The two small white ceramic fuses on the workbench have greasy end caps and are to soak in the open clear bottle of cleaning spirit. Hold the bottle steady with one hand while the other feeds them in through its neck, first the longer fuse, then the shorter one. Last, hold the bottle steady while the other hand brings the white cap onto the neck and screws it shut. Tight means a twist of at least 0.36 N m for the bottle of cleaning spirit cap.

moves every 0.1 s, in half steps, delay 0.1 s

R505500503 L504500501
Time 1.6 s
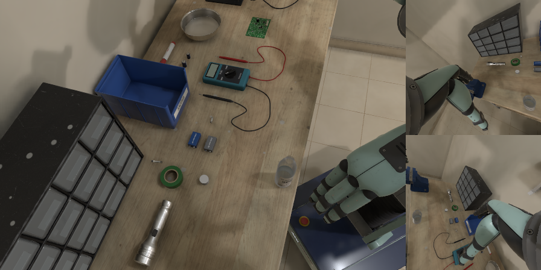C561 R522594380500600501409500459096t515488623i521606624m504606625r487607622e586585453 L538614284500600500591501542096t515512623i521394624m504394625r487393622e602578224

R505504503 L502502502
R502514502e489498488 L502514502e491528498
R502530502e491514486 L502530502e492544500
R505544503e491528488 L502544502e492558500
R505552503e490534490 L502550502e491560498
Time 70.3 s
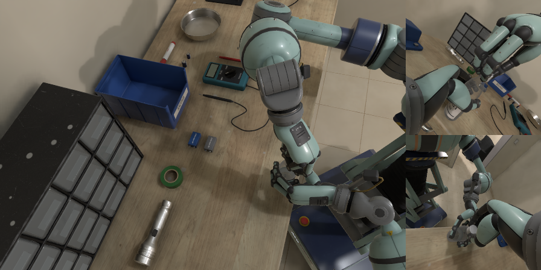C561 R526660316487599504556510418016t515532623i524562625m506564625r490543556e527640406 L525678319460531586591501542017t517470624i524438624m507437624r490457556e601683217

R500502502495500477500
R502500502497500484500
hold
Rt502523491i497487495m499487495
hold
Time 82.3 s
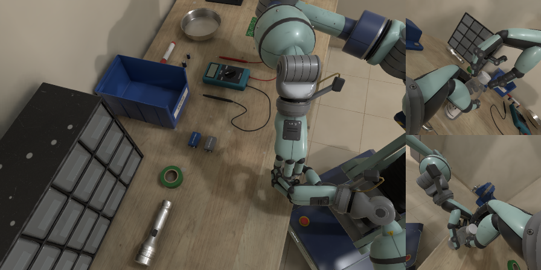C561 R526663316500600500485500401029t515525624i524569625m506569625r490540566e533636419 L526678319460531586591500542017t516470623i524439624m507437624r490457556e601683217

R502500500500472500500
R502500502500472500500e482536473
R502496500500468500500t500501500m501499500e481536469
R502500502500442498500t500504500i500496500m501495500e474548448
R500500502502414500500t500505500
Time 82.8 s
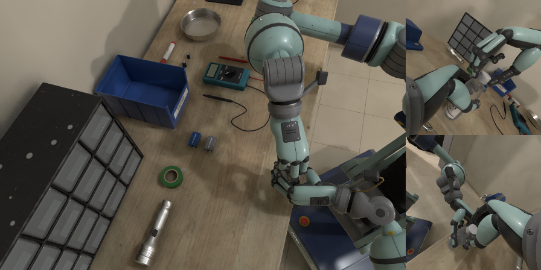C561 R526663316500600500514500401028t515525624i524569625m506568625r490540566e530643416 L526678319460531586591500542017t516470623i524439624m507437624r490457556e601683217

R500498500500416500500i500496500m500495500
R502498500500434500500t500504500i500495500m499500500
R504500501500462500500t500501500i500501500m500501500
R502500502t501512496i499494498m500493497r500500499
Rt503526490i498487496m499486494r500500497
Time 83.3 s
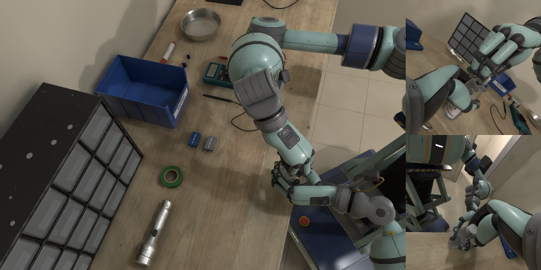C561 R526663316500600500565500424021t515529624i524566626m506565625r490540566e525649403 L526678319460531586591500542017t515471623i524439624m507437624r490457556e601684217

Rt505537482i497480493m499480491
R502498500500502500500r500500497
R502498502500520500500i497480493r500500497
R502498502500544500500t505535483i497481493
R503498503500570500500t504532485i497482493m498483492r500500497
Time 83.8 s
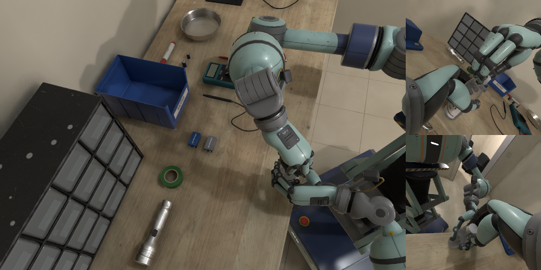C561 R526663316500600500558500418015t515533623i524564625m507562625r490540561e526649404 L526678319460531587591500542017t515471623i524439624m507437624r490457556e601684217

R502498502500590500500t504529488i497484495m498485494r500501497
R502498502500596502500t503525490i498487495m499487494e518474543
R502500502500594500500t503523491i498488496m500489495r500501498
R502500500500592500500t503521492m500490496r500501498
R502500500500590500500t503520493i498489497e498474490
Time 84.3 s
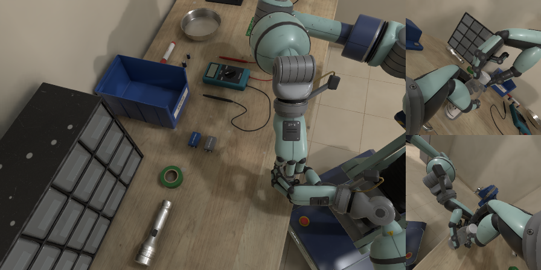C561 R526663316500600501481501402016t515532624i524564625m507562625r490541558e531643416 L526678319460531587591500542017t516470623i524439624m507437624r490457556e602683217

R502500500500590500500r500501499
R502500502500594500500t503522492r500501499e488460456
R502500500500598500500i499488496
R502500500500602500500t503523492e482454418
R502500500500604500500t502520493i498490496m499491496e486450407
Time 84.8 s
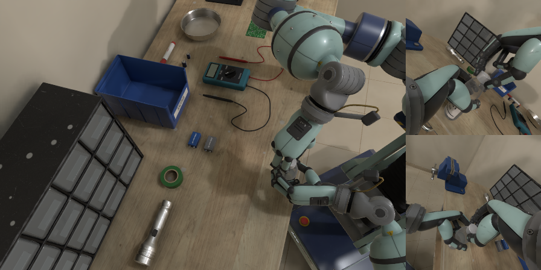C561 R526663316501600500414501449016t515531624i524564625m506561625r490543556e530633410 L525678319460531586591500542017t516470623i524439624m507437624r490457556e601683217

R500500500500592502500t501509498i499496499m500496499e496442417
R500500500500570502500t501500500i499501500m500501500e507440439
R500500502500524500500t501500500e512458481
R500502502500476498500t500500499i500502500m500501500
R500502502502434498500i500502500m500502500
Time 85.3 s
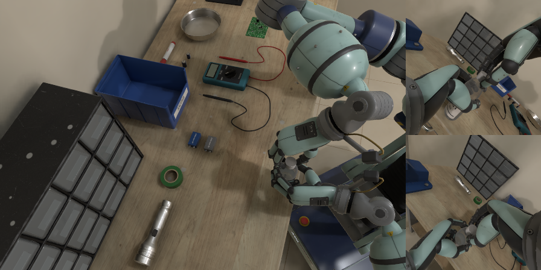C561 R526663316499600500400499500020t515528624i523564625m506562625r490543556e530617395 L525678319461531587591500541017t516470623i524439624m507437624r490457556e601683217

R502502502502406498500t500500499i500503500m500503500 Lt499483495m498512494
R502500502500398498500t500498500i500504500m500505500
R502498502498400498500i500503500
R500498502498404498500t500498500m500502500
R500498500498408498500m500502500r500499503
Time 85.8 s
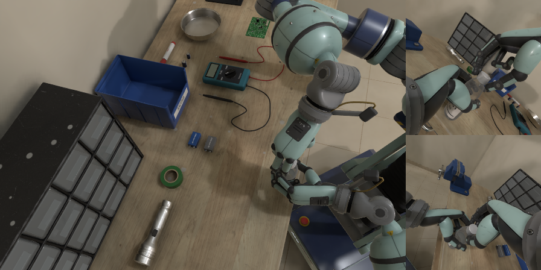C561 R526663316500600501431501428027t515526624i524569625m506567625r490543556e532628413 L525678319460531586591500542017t516470623i524439624m506437624r490457556e601683217

R502498500498410498500t500499500r500498506
R502498500498412498500r500498508
R502496500498412498500e478554474
R500496500498408498500t500502500i500498500m500497500r500500505e466576448
R500500500498400500500t500503500i500496500m500496500r500500503e461574425
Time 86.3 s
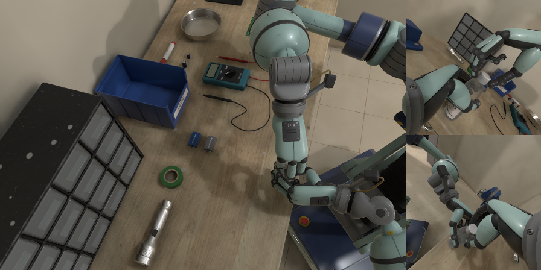C561 R526663316500600501505501400029t515525624i524569625m506569625r490540564e532639418 L526678319460531586591500542017t516470623i524439624m505437624r490457556e601684217

R500502500500406500500m500496500
R502498500500424500500t500503500i500501500m500496500
R504500501m500496500
R505498503500510500500t500503500m500501500
R503500503500554500500
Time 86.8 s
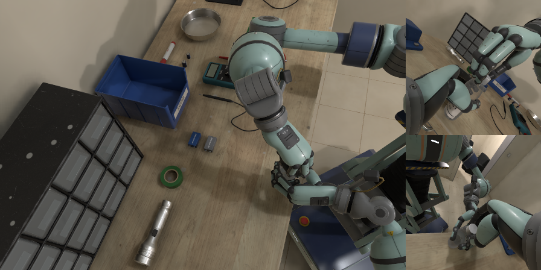C561 R526663316500600500560500420022t515529624i524568625m506563625r490540566e526649404 L526678319460531587591500542017t516471623i524439624m505437624r490457556e602683217

R501500504500584500500t500505499i500497500m500496499e518484545
R502498502500598500500t502520493i499489497m499487495r500500497
R502498502500596500500t504533486i498482495m499481492
R502496500500592500500t505534483i498482493m499482491r500500497
R502496500500590500500t506534483i497482493m499482491r500500497
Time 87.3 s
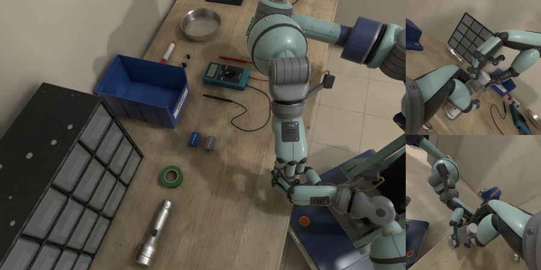C561 R526664316501600501488501401015t513533623i524565625m506562625r490540564e530645416 L526678319460531586591500542017t516471623i524439624m505437624r490457556e601684217

R502496502500592502500t508535483i497483494m499481491r500500497
R502498502500594502500t509531486i497485495m500483492
R502498500498596500500i497483494m502486493r500500497e485454442
R502498498500600500500t507528488m502491496
R502498498500604500500t506525490i497485495m501492497r500501497
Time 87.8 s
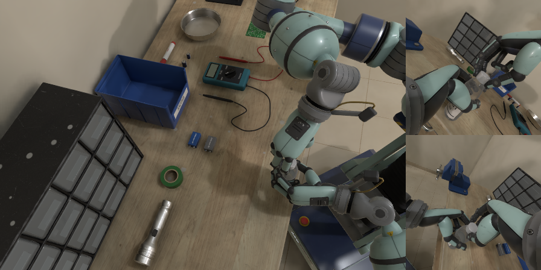C561 R526664317501600500418500443012t514534623i524565625m505557623r490540560e530635411 L525678318460531587591500542017t516470623i524439624m505437624r490457556e601684217

R503500497500598502500t503515495i498492498m500495498r500500499e488448408
R502500498500580502500t500502500i500499500m500499500r500500501e504434425 Lt497483495i499507498
R500500500502542500500t500500499i500501500m500501500e513442464
R500500502502496500500r500500502
R502500502500452498500t501501499i500502500m500502499e504516544
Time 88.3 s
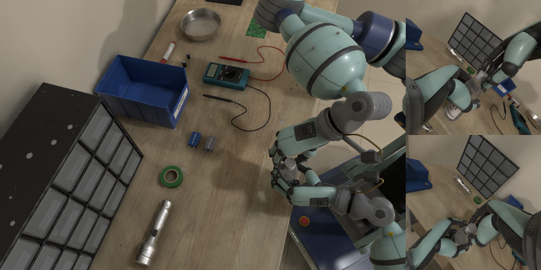C561 R526664316500600500400500503016t512531623i524565625m505557624r490541559e529619395 L525678318461531587591500541017t516470623i524438624m505437624r490457556e601683217

R502500502500416498500t501501500i500502500
R502498500500400498500t501498500i500505500m499506500
R502498500500400500500t501494500i500505500m500510501r500499503
R502498500498404500500t502493501i500503500m501512502r500499504
R500498502498410498500i499500500m502507502r500500505
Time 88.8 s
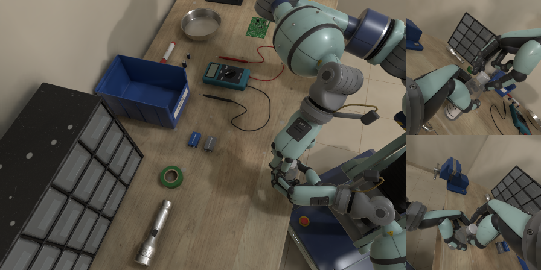C561 R526664316500600501426500433026t514527623i524571625m504565624r490540561e532627412 L526678319460531586591500542017t516471623i524439624m505437624r490457556e601683217

R500500502500412498500t501499501m502502501
R500500500500414498500i499498500
R502498498498414498500r500500501e482552482
R502498500498412500500t500502500m500498500e470572457
R502500502500404500500t500504500i500496500m500495500e462578431
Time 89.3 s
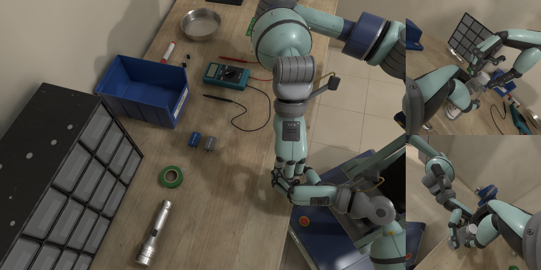C561 R526663316500600500497500400030t515525624i523569625m506570625r490540566e532639418 L526678319460531586591500542017t516471623i524439624m505437624r490457556e601683217

R500500502500400500500t500504500
R502500500500416500500t500504500i500496500m500495500
R502500500500440500500t500504500i500501500m500495500
R502500502500468500500m500498500 Lt496482494
R502498502t500504500m500501500
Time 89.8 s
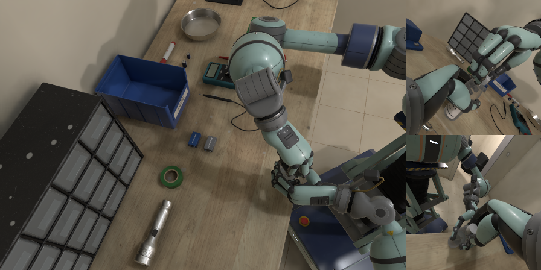C561 R526664316501600500563499422020t516530624i523567625m506563626r490540566e526650405 L526678319460531586591500542017t515471623i524439624m505437624r490457556e601683217

Rt500507498i500495499m500495498
Rt502522492i499487497m499488495r500500497
Rt504534484i498480494m499481491
Rt502527488i498485495m499485493r500500497
R502498502500504500500t502526489m500486494r500500497
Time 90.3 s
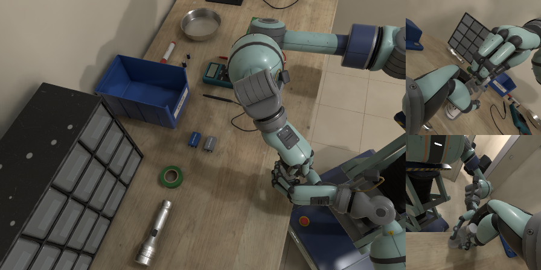C561 R526664316500600500564500423016t516533624i524565625m506562625r490540563e525650403 L526678319460531586591500542017t515471623i524440624m505437624r490457556e601683217

R502498502500514500500
R500498502500526500500i498486496r500500497
R501498504500532500500t503528488i498485496r500500497
R502498502500532500500t504531486i497484495m498483492
R502498502500532500500t505530487i497485495m498484492r500501497e505492511
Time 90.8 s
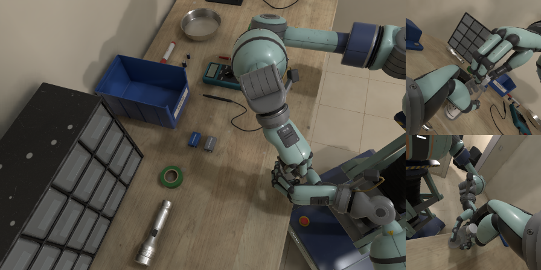C561 R526664316501600500548499413016t514533624i524564625m507562625r490540559e526650407 L526678319460531586591500542017t515471623i524440624m505437624r490457556e601683217

R500500502500534502500t505526489i498487495m499485493
R500500502500534500500t506526489
R500498502500532500500t506528488i498486495r500501499
R500498502502532500500t506527489i497488496
R502500502502534500500t507529488i497487496m498484493r500502499
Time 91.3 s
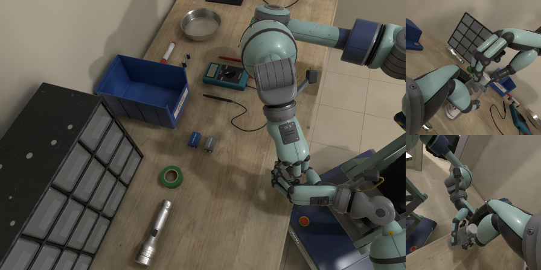C561 R526664316500600500521500402016t513532624i524564625m507562625r490542556e529647413 L526678319460531587591500542017t515471623i524440624m505437624r490457556e601683217

R502500502500534500500t508532485i497485495m498482491
R500500502500532500500t508536482i497483494m498480490
R500498500500532500500t507534484i497483494m499483492
R502498500500532500500t505527489i498487496m498486494
R502498502500534500500
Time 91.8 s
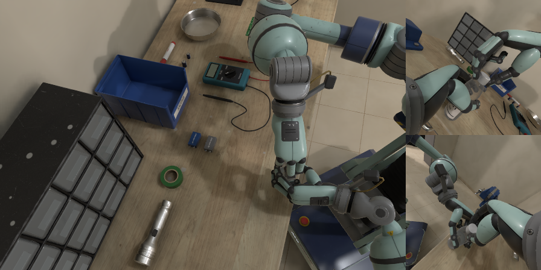C561 R526664316501600500490500400016t515532624i523564625m508562625r490543556e530645416 L526678319460531587591500542017t515471623i524440624m505437624r490457556e601683217

R502500502500534500500 Lt498482495
R502500502500532502500
R502500500500532500500
R502498500500532500500t505529488i498485495e495488487
R502498500500532500500t505527489i498486495m500488494
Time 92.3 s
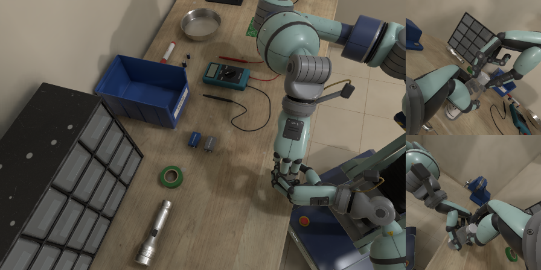C561 R526664316500600499461500408015t516532624i524565625m506560625r490543556e531643417 L526678319460531587591500542017t515471623i524440624m505437624r490457556e601683217

R502498500500532500500t505530486i498484494m500486493
R502500500500532500500t505527489i498486495m500488494
R502498500500532500500t505531486i497485494m499486493
R502498500500532500500t505529488i497486496m499487494
R500500500500534500500t507532485i497484495m499485493
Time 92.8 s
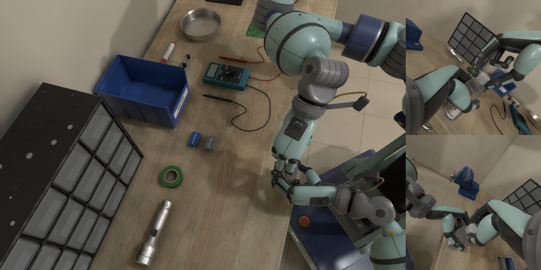C561 R526664316500600499436500423015t514532624i524564625m506561625r490543556e530639414 L525678319461531587591500541017t515471623i524439624m505437624r490457556e601683217

R500500502500534500500t508536482i497483493m500483491
R500498502502534500500t510537481i497482493m499482491
R500498500502532500500m499481490
R500500500500524500500
R502500502500516500500
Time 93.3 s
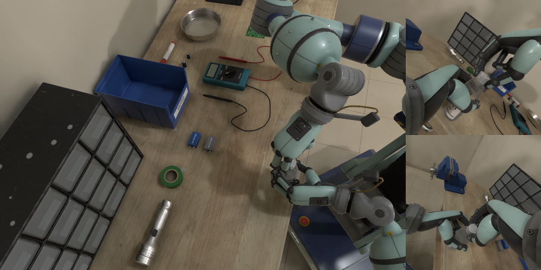C561 R526664316500600500417500445014t511533624i525562625m509562625r490543556e528636409 L525678319461531587591500541017t515471623i524439624m505437624r490456556e601683217

R502500502500512500500t513538481
R502500500500510500500
R502500500500510500500t514538480m494479489
R502500500500514500500
R500500502500522500500
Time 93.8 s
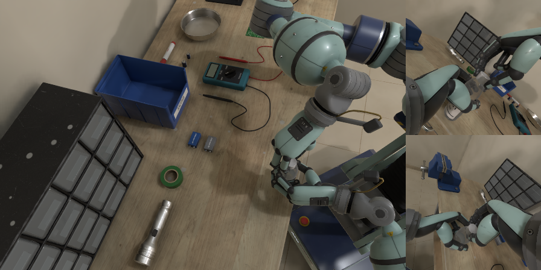C561 R526664316500600500412500453012t511533623i525562625m505559624r490543556e528635406 L525678319461531587591500541017t515471623i524439624m505437624r490456556e601683217

R500498500500528500500t516536480i495480492m503491496e494490471
R500498500500524500500i494479491m504495498
R500498500500518500500t515533482i493475490m503501501 Lt497483495i499508498m500512494
R502500500500514500500i493474489m501499500
R502498500502512500500
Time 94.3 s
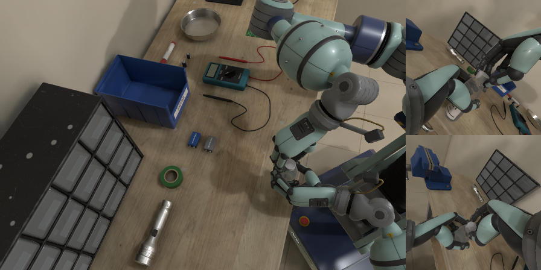C561 R526664316500600499405500470006t514537622i522567626m505551621r490543556e527632402 L525678318461531587591500541017t516470623i524438624m506437624r490456556e602683216

R502498498502512500500e497492486
R502498498500514500500
R502498498500522500500e500480482
R500498498500528500500e503468477
R500498498500532500500e506462472
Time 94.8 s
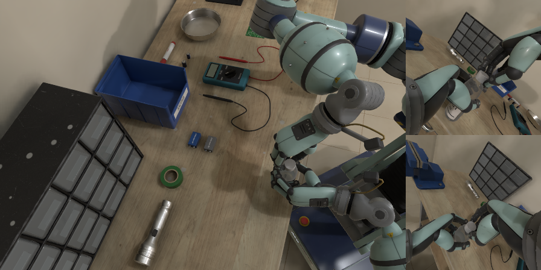C561 R526664316500600500401500484005t513538622i524566625m506550621r490543556e527628399 L525678318461531587591500541017t516470623i524438624m506437624r490456556e602683216

R502498498500534500500t515532483m500500501e506464470
R500498500500536500500e507466468
R500498500500532500500e506470470
R500498500500520500500t517530484m500493495 Li498509497
hold
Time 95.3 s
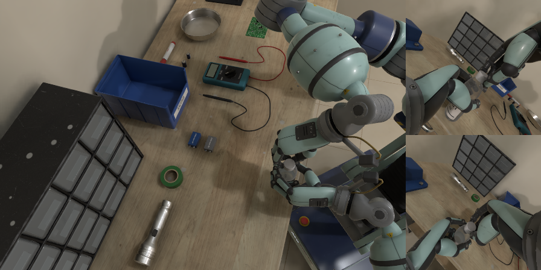C561 R527664316500600500401500512004t511539622i525566625m506551622r490543556e530617393 L525678318461531587591500541017t516470623i524438624m506437624r490456556e601683216

Rt509533483i496476492m499490494
R500498498
R502500502500500500500
hold
Rt511531484i494477491m498491495
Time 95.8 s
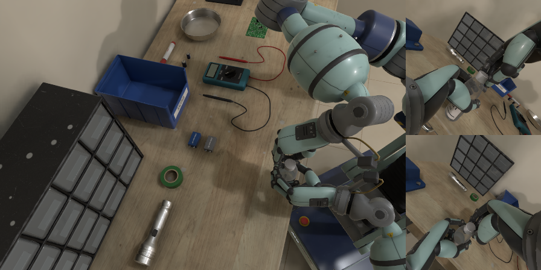C561 R527664317500600500401500513000t508543621i526563626m507548621r490543556e530616393 L525678318461531587591500541017t516470623i524439624m506437624r490456556e602683216

hold
R500500502500500500500
L503506505
R502500502t513531483m502491494
Rt513532482i495477491m502490494
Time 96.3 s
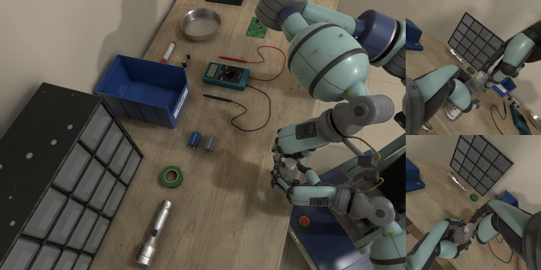C561 R526664317499600500401499513000t507541622i525562626m503549622r490543556e530616393 L525678318460531586591500542017t515470623i524439624m506437624r490456556e601683217

Rt512528485i496479492m502490494
Rt506512494i498490497m500497498
Rt501496500i501500500m497504502
Rt501495499i499501500m497506502
Rt501495500m498507503
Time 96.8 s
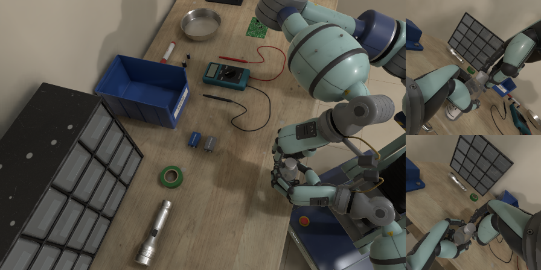C561 R527664317499600500401499513002t506540621i526563626m504549622r490543556e530616393 L525678318460531586591500542017t515471623i524439624m506437624r490457556e601683217

Rt502496500i499501500m498505501
Rt502496501i499502500m499504501r500499501
Rt504492502i500505500m499507501r500499502
Rt507488503i500508500m501511502r500498506
Rt509484503i499510499m502514501r500498506
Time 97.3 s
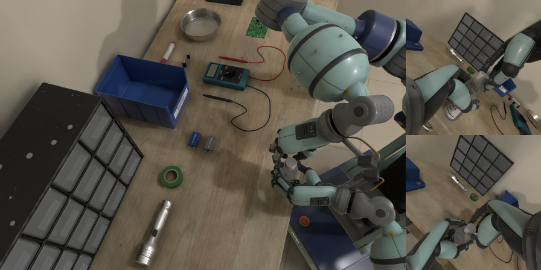C561 R527664317499600500401499513016t508532622i525567626m502559624r490542557e530616393 L525678318460531586591500542017t515471623i524439624m506438624r490457556e601683217

Rt508486502i499507499m502511501r500498506
Rt503495501i499502500m503507501r500499505
Rt500501500i500498500
R500498500500486500500t499504500i500497500m502501500e502500510
R499498496500462498500t499503500i500497500r500500501e507498531
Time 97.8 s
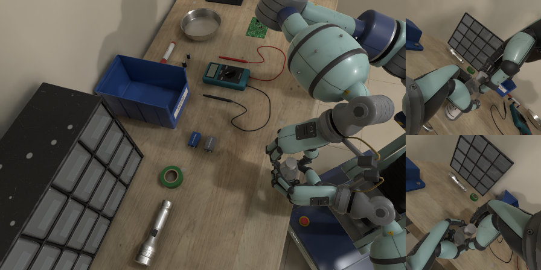C561 R527664317500600500401500512038t516520624i524573625m505572626r490540565e530616393 L525678319460531586591500542017t515471623i524440624m506438624r490457556e601683217

R501498496500434498500t499502500m501499499
R503498497498410498500
R502498500498400498500
R500498502498402500500
R500498500498410500500
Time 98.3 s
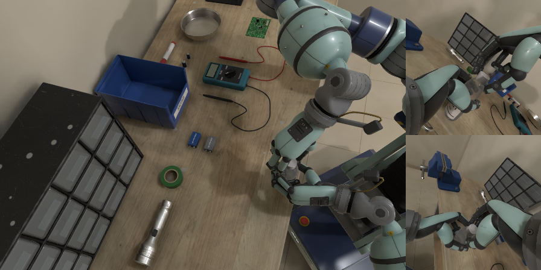C561 R526664316500600500416501445034t515522624i524571625m506572625r490540566e532622409 L525678319460531586591500542017t515471623i524440624m506438624r490457555e601683217

R500498500498426500500
R500498500498444498500
R502500500500470498500
R502500500500490500500
hold
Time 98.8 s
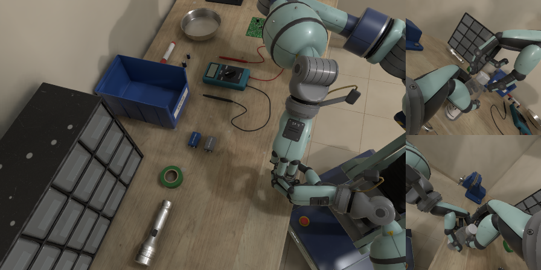C561 R526664316500600500453500412034t515522624i524571625m506572625r490540566e534631419 L525678319460531586591500542017t515471623i524440624m506438624r490457555e601683217

hold
R505500503t500502500i500499500m500498500
R507500503t500504500i500497500
R507500503t501517496i499491498m500492498r500500498
Rt500501500i500497500m500498500r500500501
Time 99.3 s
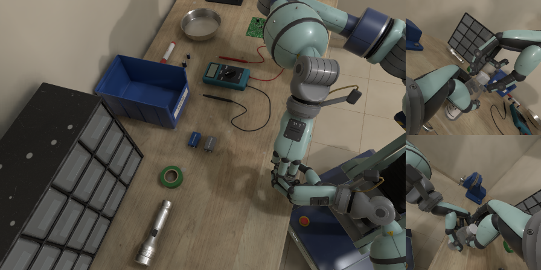C561 R527664316500600500453500412030t515524624i524569625m506570625r490540566e534631419 L525678319460531586591500542017t515471623i524440624m506438624r490457556e601683217

Rt500501500i500496500m500496500r500500501
Rt500499501i500500501m500500501r500500501
Rt501515496i499493498m500493498r500501498
Rt503529489i498487495m499488494r500500497
Rt504531486i498484494m499486493r500500497
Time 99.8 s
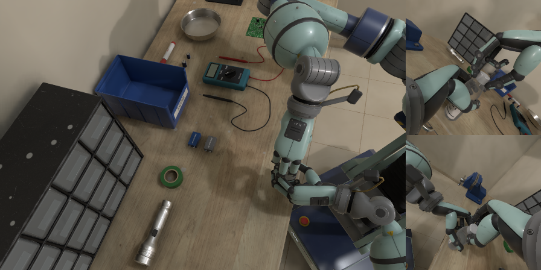C561 R527664316500600500453500412019t515531623i523565625m506565625r490541565e534631419 L525678319460531586591500542017t515471623i524440624m506438624r490457556e601683217

Rt502522492i499489496m499490496r500500497
Rt502522492i498487496m500489496r500500497
Ri498486496r500500497
Rt502523491r500500497
hold
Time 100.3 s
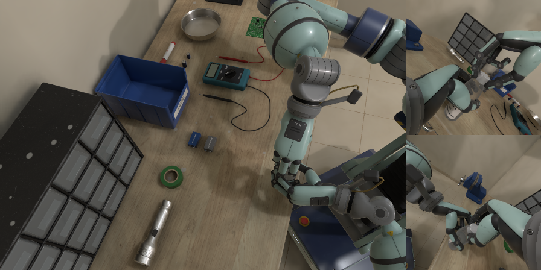C561 R527664316500600500453500412016t515533623i524564625m506564624r490540560e534631419 L525678319460531586591500542017t515471623i524440624m506438624r490457555e601683217

Rr500501497
Rt502525490i497486495m500488496
R502498500500502500500t503531486i497483494m500486494r500501498
R502498500500510500500t504532485i497482493m500485493r500501499
R502498502500520500500t504534484i497480493m499483493r500501499
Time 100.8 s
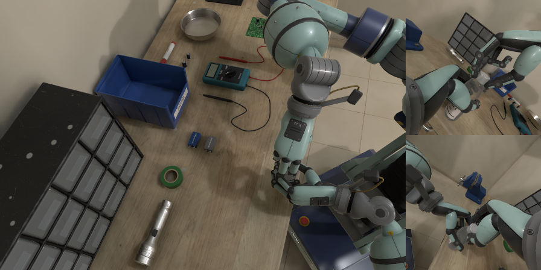C561 R527664316500600500452500412016t515533623i524564625m506563624r490542557e534631419 L525678318460531586591500542017t515471623i524440624m506438624r490457555e601683217

R502498502500526500500t503528489i497484495m499486495r500501499
R502498502500528500500t503525490i498486495m500488495 Li499506498m500512493
R500500502500528500500t505527489i498485495m501487494
R500500502500528500500t507530487i497483494m500485493e495484477
R500500502500528500500t508534484i496482493m499483492
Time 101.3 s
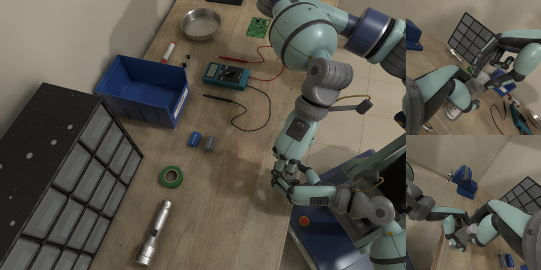C561 R527664316500600499433500426015t512533623i525562625m507564625r490543556e533629416 L525678319461531586591500541017t515471623i524440624m507438623r490457555e601683217

R500498502502528500500t510536483i496482493m499482492
R500498502502528500500
R500500502500526500500t513535483m499481491
R500500502500520500500
R500500502500514500500t515536482
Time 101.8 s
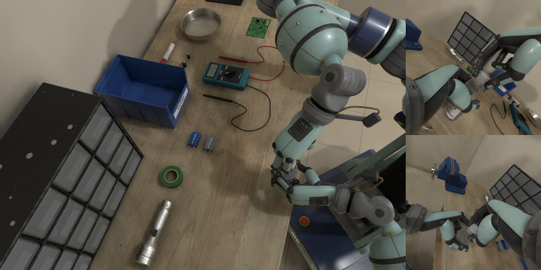C561 R527664316500600499417500444014t508533623i525561625m507564625r490543556e533624412 L525678319461531587591500541017t515471623i524439624m507438623r490456555e601683217

R500500502500512500500
R500500502502512500500
R500500502502510500500t517536482 Lt499482495
R500500502500510500500
R500498502500510500500t519536481i495482492
